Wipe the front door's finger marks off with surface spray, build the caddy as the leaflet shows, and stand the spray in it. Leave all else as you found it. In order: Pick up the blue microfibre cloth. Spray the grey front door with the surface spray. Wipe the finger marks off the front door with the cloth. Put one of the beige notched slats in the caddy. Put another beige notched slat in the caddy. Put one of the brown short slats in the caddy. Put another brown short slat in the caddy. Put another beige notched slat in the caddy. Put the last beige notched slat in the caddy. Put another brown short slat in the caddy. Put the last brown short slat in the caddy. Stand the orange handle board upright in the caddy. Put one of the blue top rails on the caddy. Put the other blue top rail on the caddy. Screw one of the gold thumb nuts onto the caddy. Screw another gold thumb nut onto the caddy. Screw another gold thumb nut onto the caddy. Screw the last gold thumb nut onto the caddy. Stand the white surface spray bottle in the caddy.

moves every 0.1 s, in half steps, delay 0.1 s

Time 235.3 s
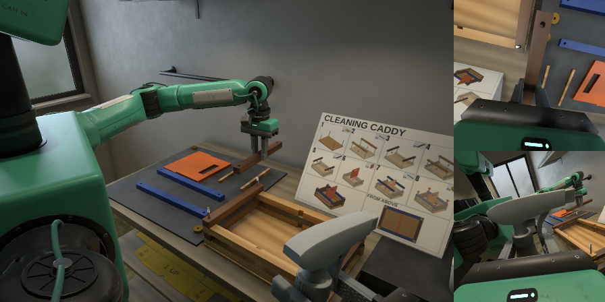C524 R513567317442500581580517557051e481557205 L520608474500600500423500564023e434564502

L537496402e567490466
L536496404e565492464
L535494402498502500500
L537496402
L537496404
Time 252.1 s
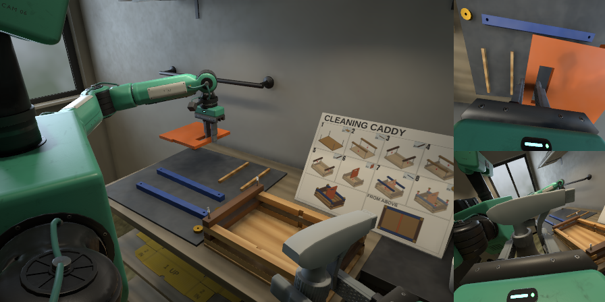C524 R513567317442500581580517557051e481557205 L477608522500600500427500568022e386564510

L532428419482500479500
L532428421482500479500
L533428423480500479500
L533430423480500481500
L532428421480500479500
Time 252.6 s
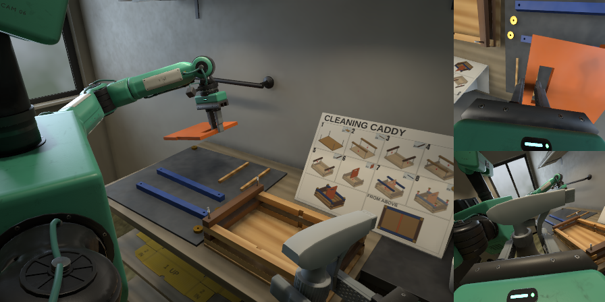C524 R513567317442500581580517557051e481557205 L487590501519597482429526565022e387562510

L530428421482500479500
L530426421482500479500e512484500
L530428421482500479500
L531432423480500481500
L532436419480502479500
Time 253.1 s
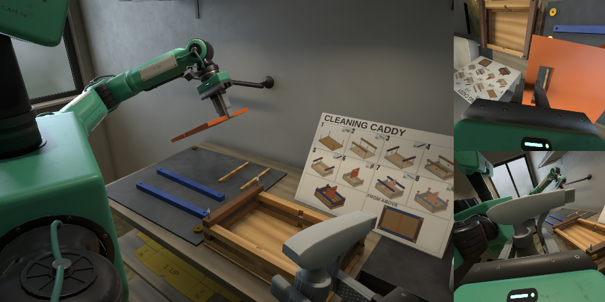C524 R513567317442500581580517557051e481557205 L496572480537587466436550558022e391559510

L537454412479502475500
L538476408477500474500
L537488404475500474500
L539490403475500474500
L539492401475500474500
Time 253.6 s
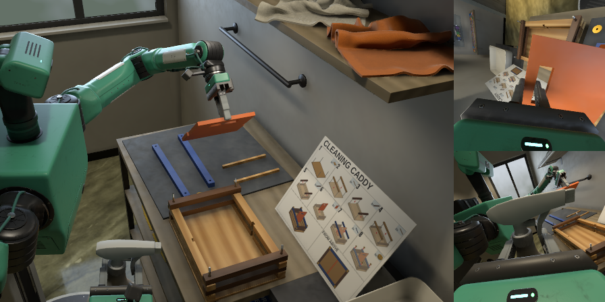C535 R452677408482500598597517518051e375668320 L505674536528567431475574562022e428673633

L493490394466500487500e527520486
L493490397465500486500e528522485
L493490397465500486500e535524480
L493492397465500486500
L494490399468500486500
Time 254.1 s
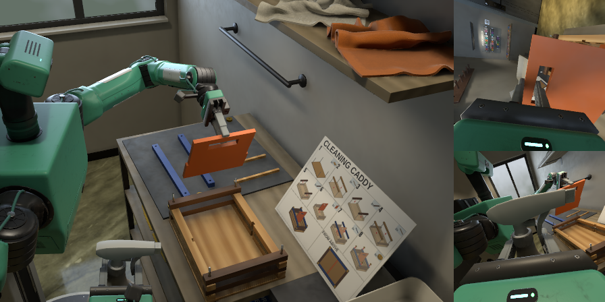C535 R452677408482500598597517518051e375667320 L504672507535537414486593534022e437680627

L495490410466500487500
L495490427465500486500
L493496456468500486500
L494504485473500490500
L496522501483500493500
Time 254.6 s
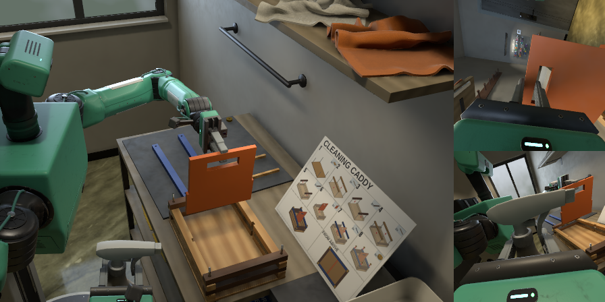C535 R452677408482500598597517518051e375667320 L504670488537506407498600506022e444689621

L498540504e491526501
L498548504e491516504
L498548504e491520501
L498546504500498500500
L498544504
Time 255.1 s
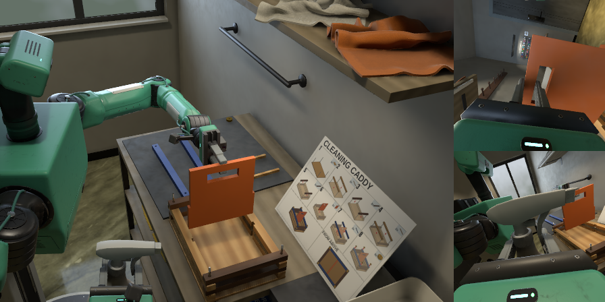C535 R452677408482500598597517518051e375667320 L504682489537501407500600501022e441695622

L497526502
L497510502
hold
hold
hold
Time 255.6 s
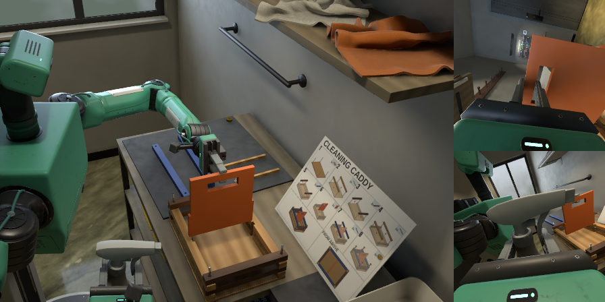C535 R452677408482500598597517518051e375667320 L504687489538501407500600501022e441697622

hold
hold
hold
L497496502
hold
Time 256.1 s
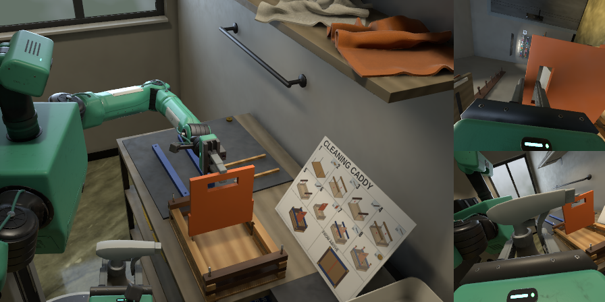C535 R452677408482500598597517518051e375667320 L504687489538501407500600501022e441697622

hold
L496498501
hold
Le503478505
Le506458508
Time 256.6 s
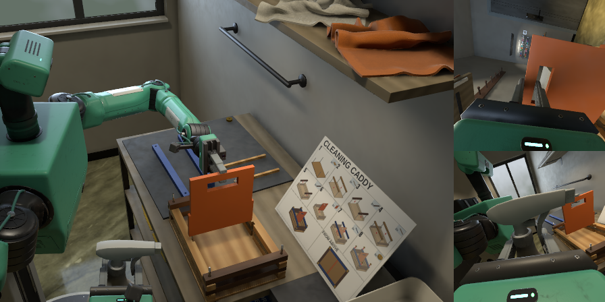C535 R452677408482500598597517518051e375667320 L504687489538501407500600501022e441695623

Le508454504
Le506472501
Le503488500
L498498501e503494498
Le503494498
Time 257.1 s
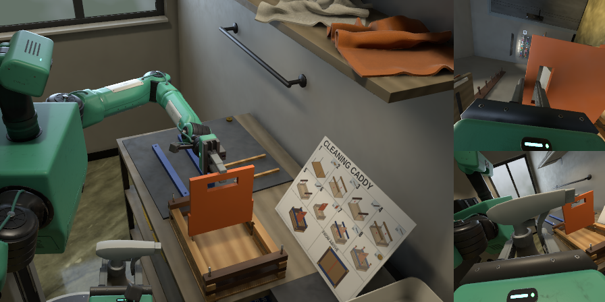C535 R452677408482500598597517518051e375667320 L504687489538501407500600501022e442688623

hold
hold
hold
hold
hold
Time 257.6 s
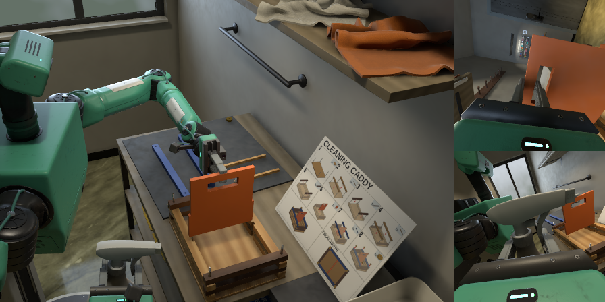C535 R452677408482500598597517518051e375667320 L504687489538501407500600501022e442687623

L497498502
Le502494499
hold
L498498501e503490498
Le503490500
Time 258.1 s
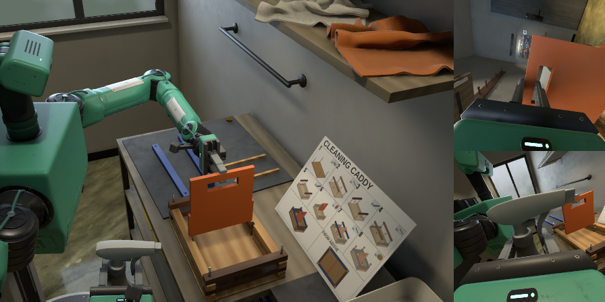C535 R452677408482500598597517518051e375667320 L504687489538501407500600501022e442686623

hold
hold
hold
L501500492504500502500
L508502484509500506500
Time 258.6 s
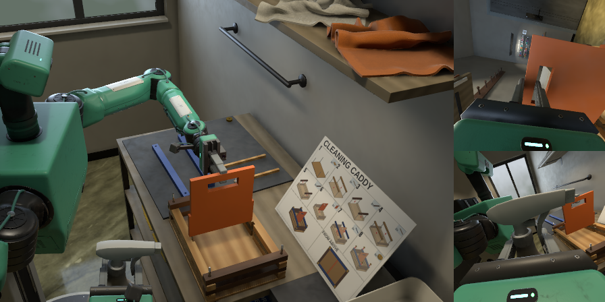C535 R452677408482500598597517518051e375667320 L504687489538501407499600501022e443684623

L512502479512500506500
L512502482513500505500
L510502480513500505500
L512502482513500508500
L512502482512500506500
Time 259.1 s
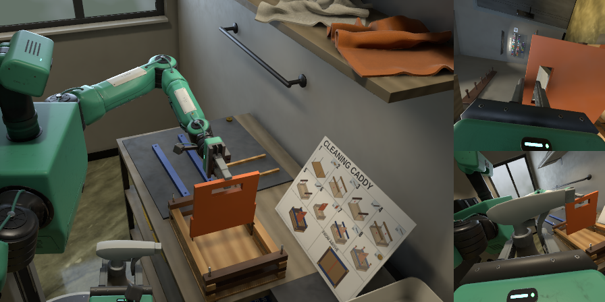C535 R452677408482500598597517518051e375667320 L508689483537514408494599512022e450666617

L511502485512500506500
L510504493
L503504500502500503500
L501508504
L499506506
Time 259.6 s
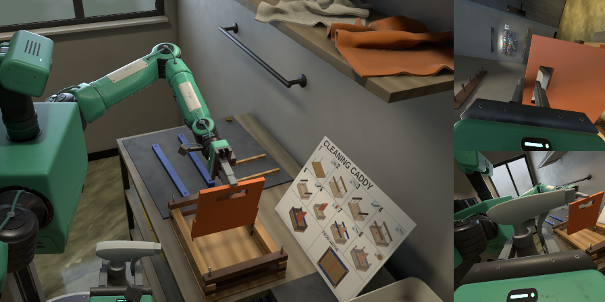C535 R452677408482500598597517518051e375667320 L510690481536522409489598519022e453659613

hold
L498500501
L499498498
L499498496498502501500
L500498497
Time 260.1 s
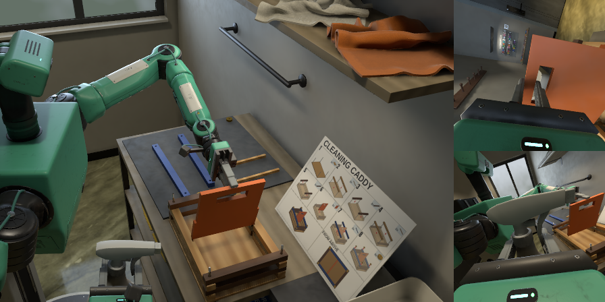C535 R452677408482500598597517518051e375667320 L511691480536522409489598519022e454660613

L501498502
L499496506497502500500
L497498510496502498500
L497500510495502496500
L495500506498502497500
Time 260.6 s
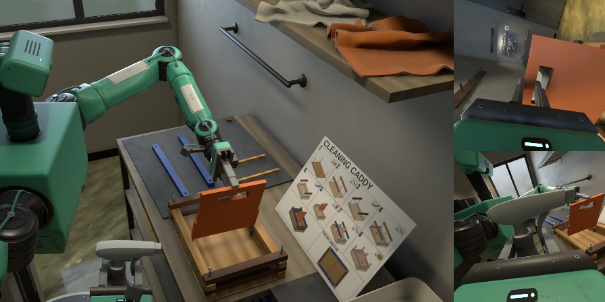C535 R452677408482500598597517518051e375667320 L511692481535520408489598517022e453663614

L494500502499500496500
L493500500501500494500
L493500500502500496500
hold
L500498500502496499500
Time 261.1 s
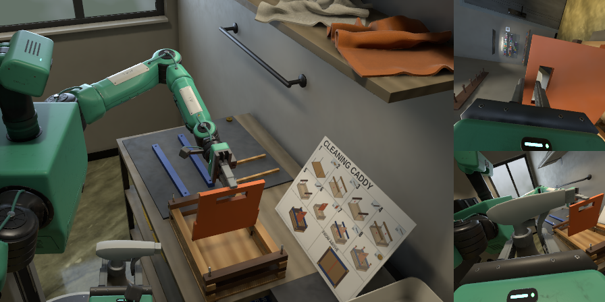C535 R452677408482500598597517518051e375667320 L510693481535520408492598518022e453663614

L502498499500494500500
L502498499500494497500
L498498501
L492496506497498495500
L488496511494500495500
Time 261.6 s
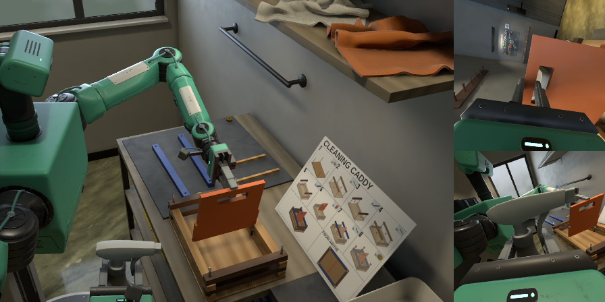C535 R452677408482500598597517518051e375667320 L511693481538520410492598518022e453663614

L490498510
L495498506498500497500
hold
L498496501500500500500
hold
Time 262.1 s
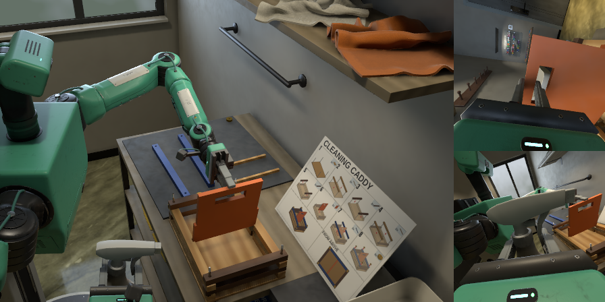C535 R452677408482500598597517518051e375667320 L509693482538516409494599515022e452667616

hold
L491498511493502497500
L486498522489502495500
L487500526487500495500
L486502525487500495500
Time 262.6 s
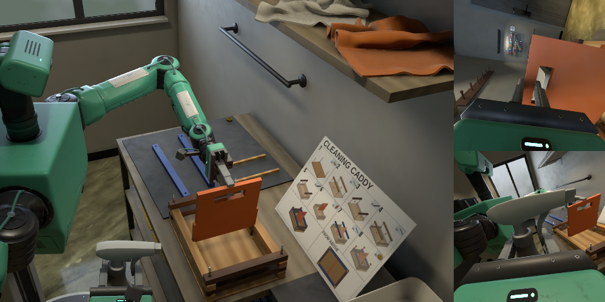C535 R452677408482500598597517518051e375667320 L508693484538511408496599510022e448677619

L488508521488500494500
L490510517489500495500
L492512513493500497500
L495512511494500499500
L501512509495500503500
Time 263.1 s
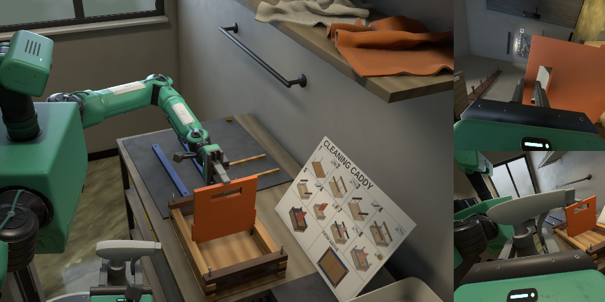C535 R452677408482500598597517518051e375667320 L506696488538502408500600502022e442694622

L506512505497500510500
L508510494501502512500
L507508490507502510500
L503504490507500507500
L498500497502500503500
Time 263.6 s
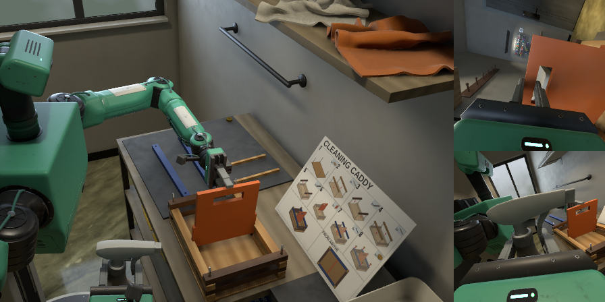C535 R452677408482500598597517518051e375667320 L508699488538505407493600503022e445690621

L491498509493500500500
L488498518486500498500
L488498521485500496500
L490498520485500496500
L493498515
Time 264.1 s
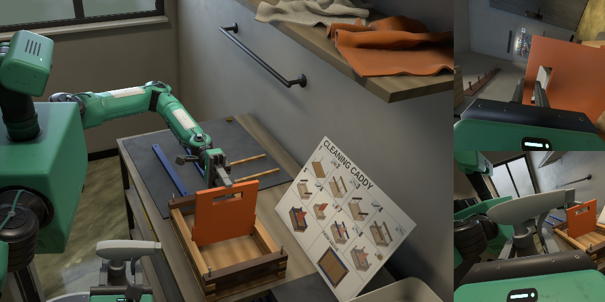C535 R452677408482500598597517518051e375667320 L507699491538498407496600496022e438703622

L496500505
L500500493503500505500
L503498483509500506500
L505500479513502508500
L504500482512502506500
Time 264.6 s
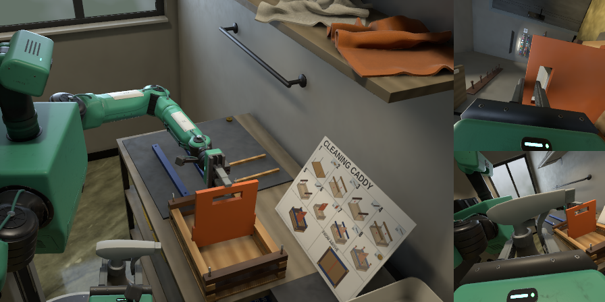C535 R452677408482500598597517518051e375667320 L508700489538501407494600499022e442696621

L501498492508500504500
L497498500501500502500
L493498510493500497500
L490498517488500497500
L491498521485500496500
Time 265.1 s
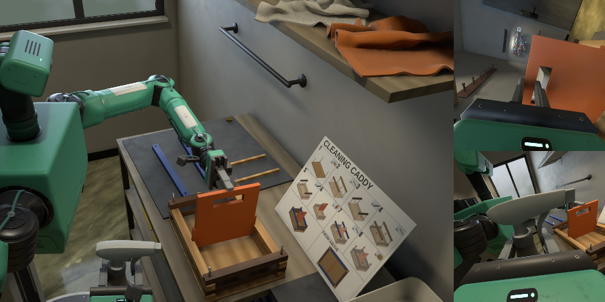C535 R452677408482500598597517518051e375667320 L508700488538504407494600501022e442697621

L491498521485500496500
L493498515
L495498503
L499498491504500502500
L503500483511500505500
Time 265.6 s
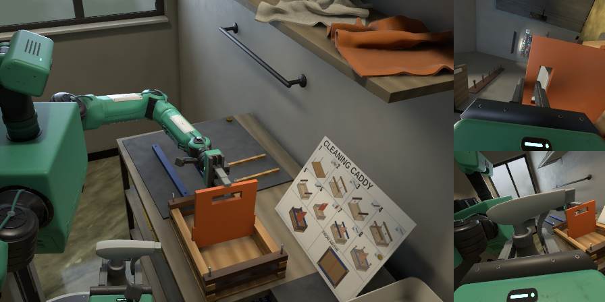C535 R452677408482500598597517518051e375667320 L507701491538496408496600494022e438704621

L503500480513502505500
L503502483514502502500
L500502490510500497500
L497498500504500492500
L494496509496500491500
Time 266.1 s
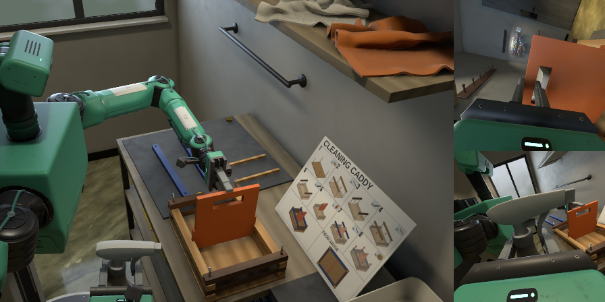C535 R452677408482500598597517518051e375667320 L508702487538507408495600505022e445692620

L493496517490500490500
L491496521487500489500
L492498523487498492500
L494498516491498494500
L497500507
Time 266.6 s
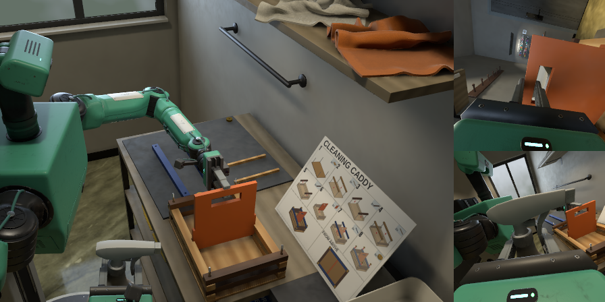C535 R452677408482500598597517518051e375667320 L506701491538496407501600496022e437708621

L503498493507500500500
L506498484511500502500
L506496481514500502500
L506498484514500502500
L501498492510500500500
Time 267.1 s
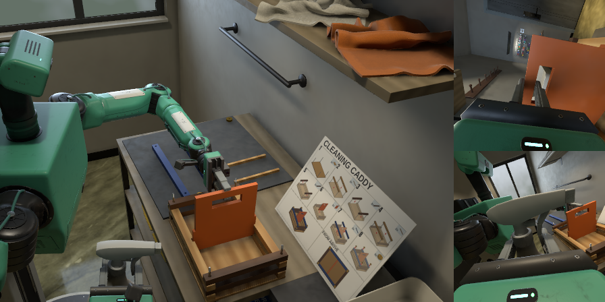C535 R452677408482500598597517518051e375667320 L507702488538504407498600503022e444694621

L498498501503500498500
L494498509494500495500
L491496519490500493500
L491496521487500492500
L491498521487498492500
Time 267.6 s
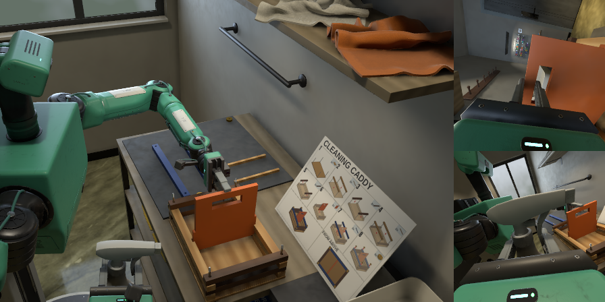C535 R452677408482500598597517518051e375667320 L506702489537501407500600501022e440702621

L493498515
hold
L500498493504500502500
L502502486510500503500
L500500490507500503500
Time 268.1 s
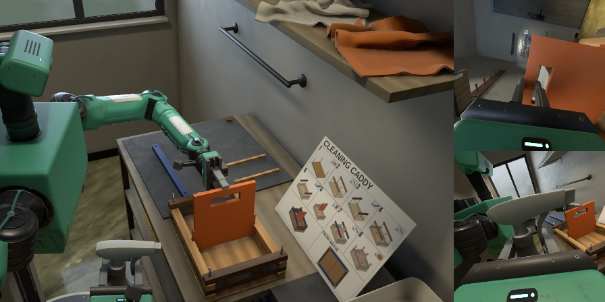C535 R452677408482500598597517518051e375667320 L506702490538498407501600498022e439703621

hold
L496498501500500500500
hold
L498496501
hold
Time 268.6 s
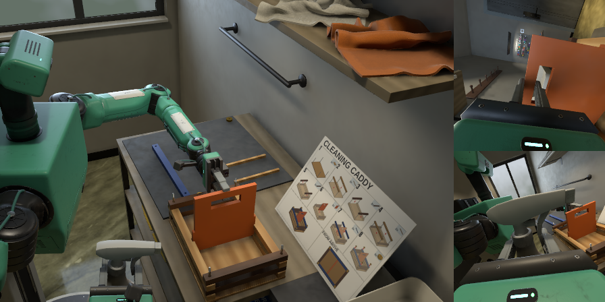C535 R452677408482500598597517518051e375667320 L506702489538501407500600501022e440700621

L498500501
L497506502
L497508502
L497506502
L496506501
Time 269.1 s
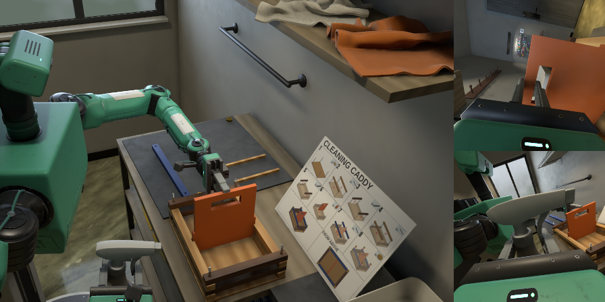C535 R452677408482500598597517518051e375667320 L506704489538501407500600501022e440702621

L497506500
L498506501
L497504502
L497502502
L497500502498500501500
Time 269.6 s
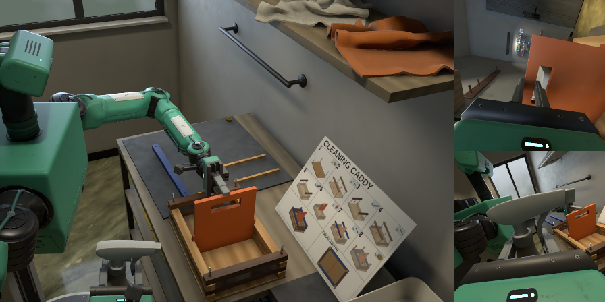C535 R452677408482500598597517518051e375667320 L506706489538501407501600501022e439704621

hold
hold
L498500501501500502516
hold
L498498501498500501500
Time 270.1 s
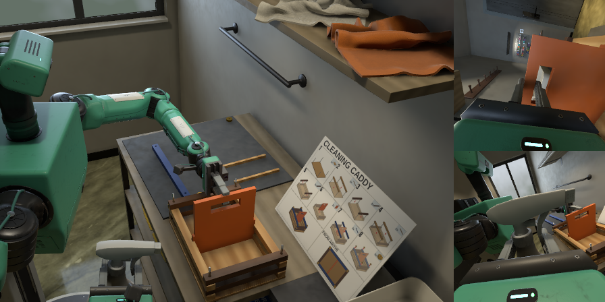C535 R452677408482500598597517518051e375667320 L506706489538501407500600501038e440703621

hold
hold
hold
hold
hold
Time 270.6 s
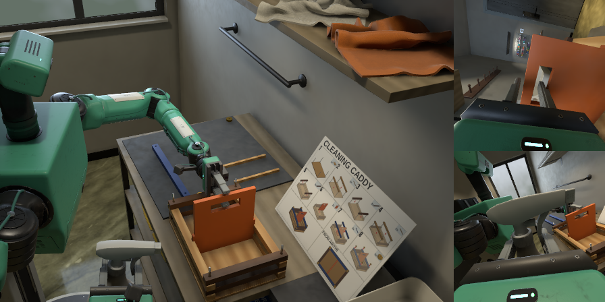C535 R452677408482500598597517518051e375667320 L506706489538501407500600501038e439704620

L489498525
L479498550
L473498559502502499500
L472496554504506499503e450494530
L470496548510516503500
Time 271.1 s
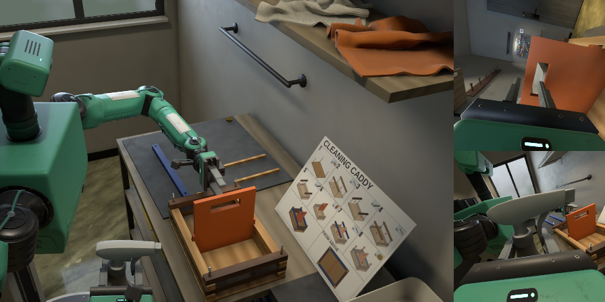C535 R452677408482500598597517518051e375666320 L502706498537501407500600502038e429704627

L468496545518526504500
L469496542522532507500
L466494542523532505500
L464494543522532504500
L464494543523532501500
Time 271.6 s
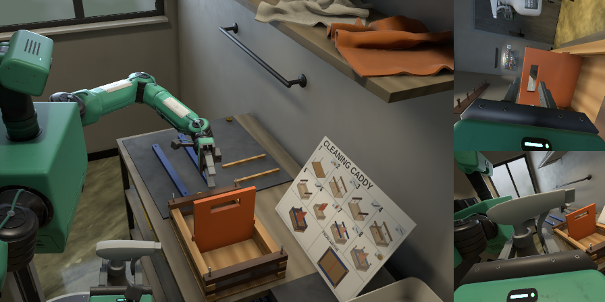C535 R452677408482500598597517518051e375666320 L494705510513519403498598519041e424691633

L465496544524534500500
L465496544523534498500
L466494546523532498500
L466494546522532497500
L465496547524532495500
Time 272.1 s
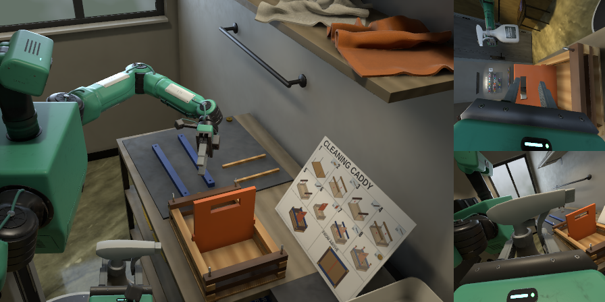C535 R452677408482500598597517518051e375666320 L485704522485540409507592539041e424684634

L465498547523532494500
L468502548521532492500
L469506549520534490500
L468508548520534490500
L469510549521532488500
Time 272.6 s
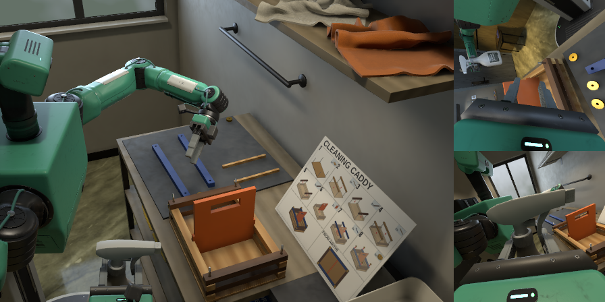C535 R452677408482500598597517518051e375666320 L477705535464558427526581552041e425680634

L470512548521532488500
L470510551520532486500e502486499
L472512550518532484500e497484502
L472514550518532484500
L472514550516532484500
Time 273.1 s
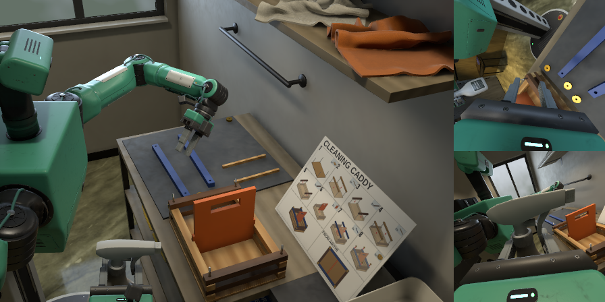C535 R452677408482500598597517518051e375667320 L469708548454574451552567554041e424677635

L474514550514532482500
L473518551514532482500
L474522553515530480500
L471524560515526477500
L469526566516520471500
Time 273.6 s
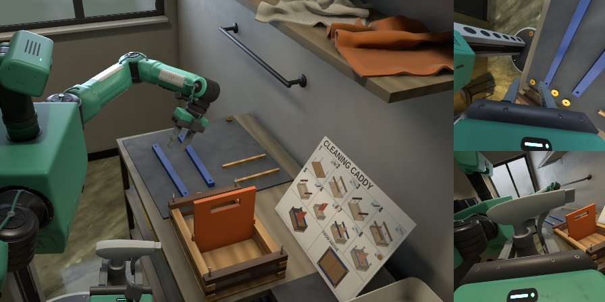C535 R452677408482500598597517518051e375667320 L463713561458587475576549544041e416676638

L467528570517512468500
L465532574517506466500
L466530576517500466500
L466530576517500466500
L470534568514500468500
